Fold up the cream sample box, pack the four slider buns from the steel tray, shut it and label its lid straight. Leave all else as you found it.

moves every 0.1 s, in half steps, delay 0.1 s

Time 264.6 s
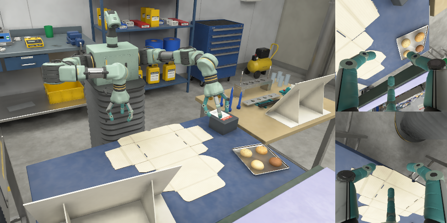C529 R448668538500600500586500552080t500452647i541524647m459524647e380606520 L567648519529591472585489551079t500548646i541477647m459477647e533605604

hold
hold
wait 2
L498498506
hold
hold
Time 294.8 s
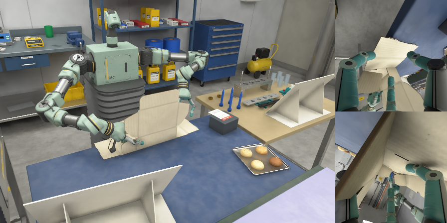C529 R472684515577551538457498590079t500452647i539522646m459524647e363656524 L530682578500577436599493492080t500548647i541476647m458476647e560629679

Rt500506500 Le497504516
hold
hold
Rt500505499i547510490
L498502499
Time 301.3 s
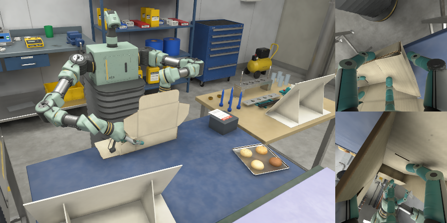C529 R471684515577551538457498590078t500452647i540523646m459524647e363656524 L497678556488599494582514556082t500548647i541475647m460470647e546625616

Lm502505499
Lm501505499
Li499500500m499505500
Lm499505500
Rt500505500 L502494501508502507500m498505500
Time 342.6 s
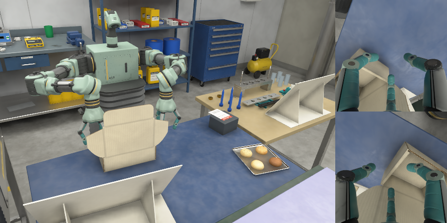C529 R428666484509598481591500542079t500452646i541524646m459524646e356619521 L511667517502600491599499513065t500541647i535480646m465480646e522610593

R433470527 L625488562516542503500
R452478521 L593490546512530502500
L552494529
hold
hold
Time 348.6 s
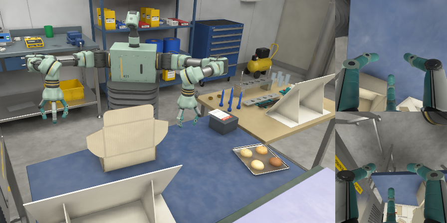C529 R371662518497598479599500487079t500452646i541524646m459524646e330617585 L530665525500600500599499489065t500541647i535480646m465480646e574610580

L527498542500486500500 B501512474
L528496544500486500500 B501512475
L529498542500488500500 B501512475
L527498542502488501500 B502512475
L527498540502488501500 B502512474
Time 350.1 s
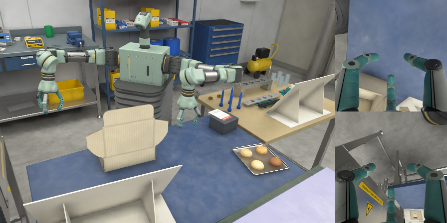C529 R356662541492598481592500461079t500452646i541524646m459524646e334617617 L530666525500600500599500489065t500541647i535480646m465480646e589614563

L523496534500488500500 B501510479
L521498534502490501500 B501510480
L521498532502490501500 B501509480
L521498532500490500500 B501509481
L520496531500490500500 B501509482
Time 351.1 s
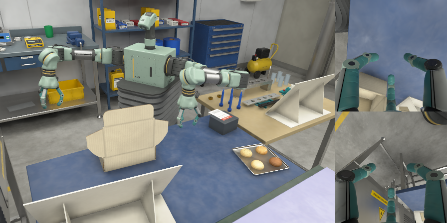C529 R351662554489598482586500449079t500452646i541524646m459524646e340617632 L530666525500600500599500489065t500541647i535480646m465480646e594617552

L516498524500492500500 B501506486
L514496523500492500500 B500507487
L514498523500494500500 B500506488
L514498521500494500500 B501505489
L512498521500494500500 B501505489
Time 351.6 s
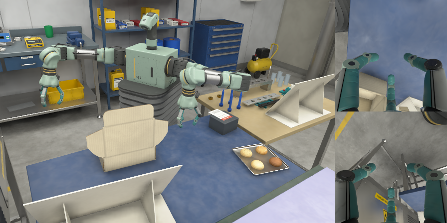C529 R350662559488598483583500445079t500452646i541524646m459524646e342617637 L530666525500600500599500489065t500541647i535480646m465480646e595618549

L509496518 B500505490
L510496516500496500500 B500504491
L510496516500496500500 B501504492
L508498513500496500500 B501504493
L507498511500496500500 B500503494
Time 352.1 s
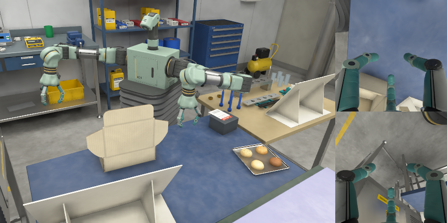C529 R349662562488598483582500442079t500452646i541524646m459524646e343617640 L530665525500600500599500489065t500541647i535480646m465480646e596619546

L507498511500496500500 B500502495
L507496513 B500502495
B500502496
L504498508500498500500 B500501497
hold
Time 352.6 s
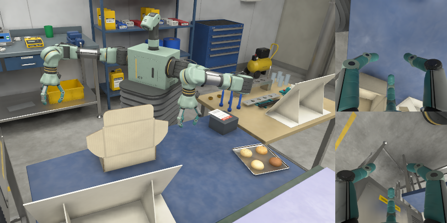C529 R349662564488598483580500441079t500452646i541524646m459524646e345617642 L530665526500600500599500489065t500541647i535480646m465480646e597620545

hold
hold
hold
L544500478
L588502452
L624506432
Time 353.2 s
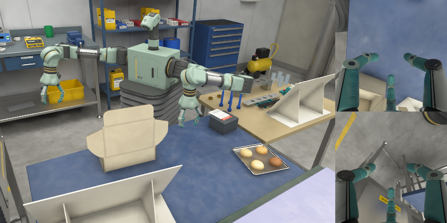C529 R348662564488598483580500441079t500452646i541524646m459524646e345617642 L535666523500600500599500490065t500541647i535480646m465480646e600621548

L638506428
L641508424
L641506424
L641506423
L643506423499498497500
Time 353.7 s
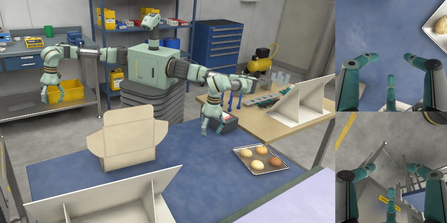C529 R348662564488598483580500441079t500452646i541524646m459524646e345617642 L562667507499600500599501490065t500541647i535480646m465480646e607626559

L643506423
L643506425
L641506424
L639506424
L636508425
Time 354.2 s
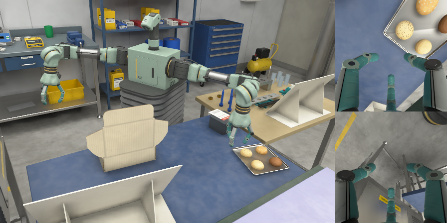C529 R349662564488598483580500441079t500452646i541524646m459524646e345617642 L591669492499600500600501491065t500541647i535480646m465480646e607625559

L628514431
L598536449
L563556467
L530550484
L513530493
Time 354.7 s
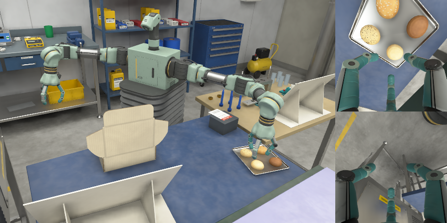C529 R349662563488598483580500441079t500452646i541524646m459524646e345617642 L609677482499600501600501491065t500541647i535480646m465480646e602625551

hold
hold
hold
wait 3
L495496503
L494496505
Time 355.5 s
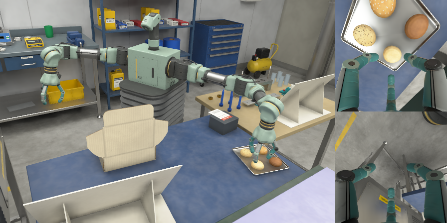C529 R349662564488598483580500441079t500452646i541524646m459524646e345617642 L610679481500600500600500491065t500541647i535480646m465480646e602625551

L494496505
hold
hold
L499498502
L503514503500508500500
L505530504500516500500
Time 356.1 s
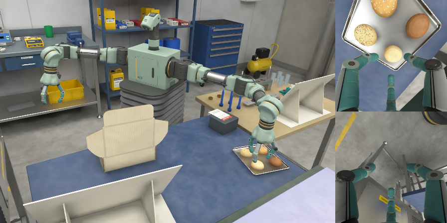C529 R349662564488598483580500441079t500452646i541524646m459524646e345617642 L609679481500600500600500491065t500541647i535480646m465480646e602625551

L505542504500516500500
L503544503500512500500
L501544503
L499542502
L499528502
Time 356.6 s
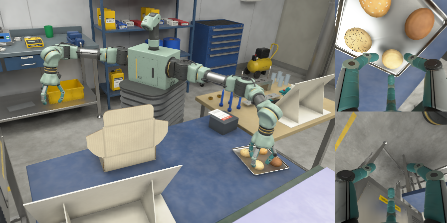C529 R349662564488598483580500441079t500452646i541524646m459524646e345617642 L610688481500600500598500482065t500541647i535480646m465480646e602626551

L499514504
hold
L499498504
hold
hold
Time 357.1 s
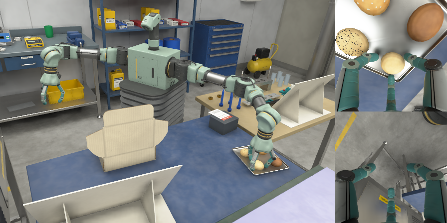C529 R348662564488598483580500441079t500452646i541524646m459524646e345617642 L610691481500600500598500482064t500540647i535480646m465480646e602627551

Lt500498500i499500500m501500500
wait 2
Lt500498500i499501500m501501500
Lt500498500
hold
Lt500498500
Lt500498500
hold
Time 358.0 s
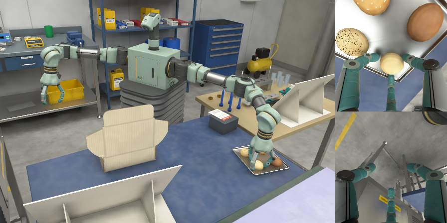C529 R349662564488598483580500441079t500452646i541524646m459524646e345617642 L610691481500600500598500482060t500536647i534481646m466480646e602627551

Lt500498500
Lt500498500
hold
hold
Lt500498500
hold
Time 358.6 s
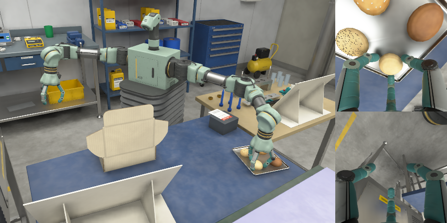C529 R349662564488598483580500441079t500452646i541524646m459524646e345617642 L610691481500600500598500482059t500534647i534481646m466480646e602627551

hold
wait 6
Lt500498500
hold
hold
hold
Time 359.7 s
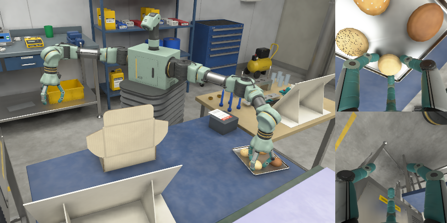C529 R349662564488598483580500441079t500452646i541524646m459524646e345617642 L610691481500600500598500482056t500531647i533481647m466481647e602627551

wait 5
Li499501501m501501501
hold
hold
Li498501500m502501500
Li498501500m502501500
Li497501500m502501500
Lm502501500
Li498501500m502501500
Li498502500m502501500
Li498502500m502501500
Li497501500m502501500
Li497501500m503501500
hold
Li498501499m503501499
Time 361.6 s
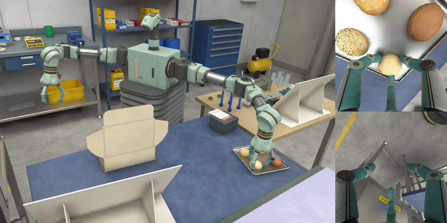C529 R349662564488598483580500441079t500452646i541524646m459524646e345617642 L610691481500600500598500482049t500531647i528484647m471483647e602627551

Lm503502499
hold
hold
Li499501500
hold
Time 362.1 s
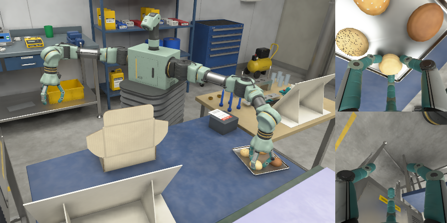C529 R349662564488598483580500441079t500452646i541524646m459524646e345617642 L610691481500600500598500482046t500531647i527484647m473485647e602627551

Lm501500500
hold
hold
L499488502
L499480502
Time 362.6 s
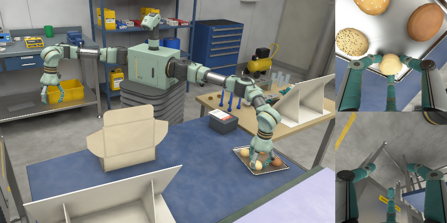C529 R349662564488598483580500441079t500452646i541524646m459524646e345617642 L610691481500600500598500482046t500531647i527485647m473484647e602627551

L499470502
L499460504
L499446504
L499436504
L501448504
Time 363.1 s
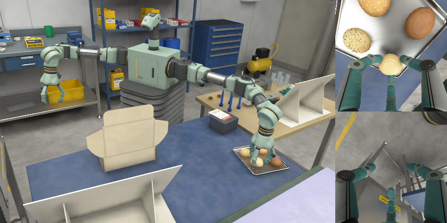C529 R349662564488598483580500441079t500452646i541524646m459524646e345617642 L610685481500600500598500482046t500531647i527485647m473484647e602626552

hold
L499486502
hold
hold
hold
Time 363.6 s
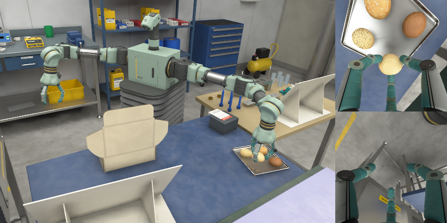C529 R349662564488598483580500441079t500452646i541524646m459524646e345617642 L610679481500600500598500482046t500531647i527485647m473484647e602625551

hold
hold
hold
hold
hold
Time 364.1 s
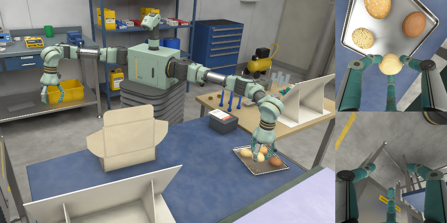C529 R349662564488598483580500441079t500452646i541524646m459524646e345617642 L610679481500600500598500482046t500531647i527485647m473484647e602625551

hold
hold
hold
hold
hold
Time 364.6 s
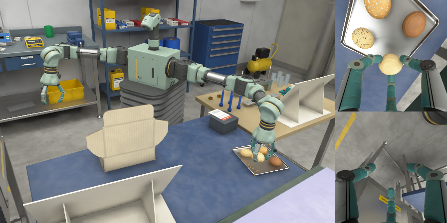C529 R349662564488598483580500441079t500452646i541524646m459524646e345617642 L610679481500600500598500482046t500531647i527485647m473484647e602625551

L494460506
L482428509500498500500
L452422521500494500500
L419442531500490500500
L390470543502488501500
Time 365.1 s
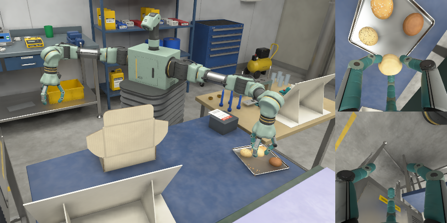C529 R349662564488598483580500441079t500452646i541524646m459524646e345617642 L606670482500600500599500484046t500531647i527485647m473484647e603624553

L376486547501486503500
L367494551501486503500
L364496552503486503500
L364496552503486503500
L364498552503486503500
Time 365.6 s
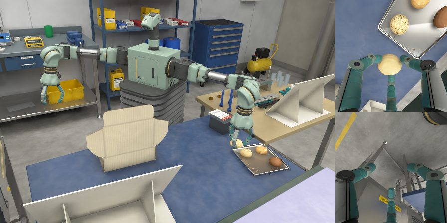C529 R349662564488598483580500441079t500452646i541524646m459524646e345617642 L581668491500600500600500493046t500531647i527485647m473484647e605624556

L364498552501486504500
L364498552501486503500
L365496550501486503500
L365496550503486503500
Re502500494 L365496550503486503500e458490447
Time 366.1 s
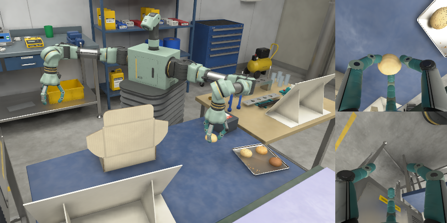C529 R348662564488598483580500441079t500452646i541524646m459524646e345617642 L554668501499600501600501503046t500531647i527485647m473484647e601624550

L365498550503486503500
L365496550501486503500
L367496551501486503500
L367498551501486504500
L366498546501486504500e413494429
